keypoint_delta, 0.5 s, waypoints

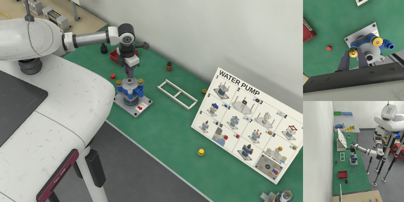R -110 1103 1042, -1 100 0, 57 1 -82, 23. Base. Camera 1250, -1 78 62, 100 1 0

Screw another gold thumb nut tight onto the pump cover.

R501502499501500519496500482 B500500500
